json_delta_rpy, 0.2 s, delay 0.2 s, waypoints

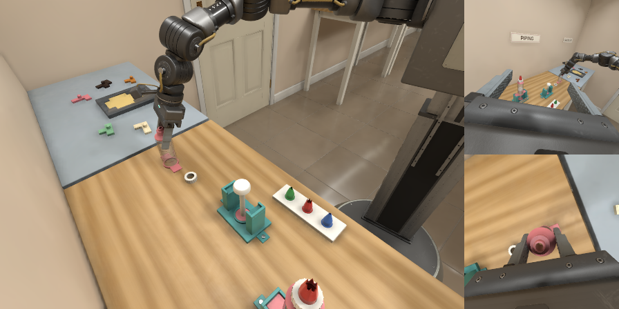R 625 -639 97, 35 -13 -93, -36 -93 0, 46. L 471 136 459, 53 -84 -7, -84 -53 -9, 110. Base. Camera 903 -94 536, -54 -52 -67, -66 75 -6

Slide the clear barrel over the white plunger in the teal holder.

{"right": {"position": {"x": 0.2, "y": -0.1, "z": 7.4}, "rotation": {"roll": 0.2, "pitch": -0.3, "yaw": 0.3}, "grip": 0.31}, "left": {"position": {"x": -0.4, "y": 0.1, "z": 0.3}}, "base": {"forward": 0.1, "left": 0.0, "turn_left": 0.0}}
